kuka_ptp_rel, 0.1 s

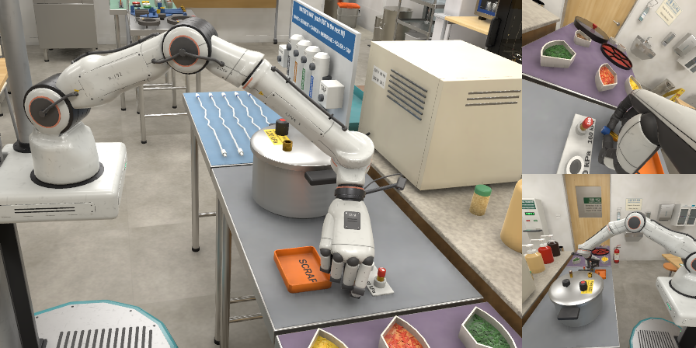R joints 18 57 69 -62 69 91, 696 -345 5, 2 1 -100, -23 -97 -1, 2, tips 24 49 154, 26 82 156, 9 63 92, -14 60 82, -31 58 74. Torso joints 521. Base. Camera 333 -1186 735, 15 87 -46, 99 -15 5

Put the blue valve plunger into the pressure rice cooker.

PTP_REL {A1 0.00, A2 -0.43, A3 0.00, A4 0.04, A5 0.38, A6 -0.46}
GRIP(0.1)
SET_thumb({thumb_x 0.0, thumb_y 0.0, thumb_z 1.0})
SET_middle({middle_x 0.0, middle_y 0.0, middle_z 2.0})
SET_little({little_x 0.9, little_y -1.0, little_z 1.5})
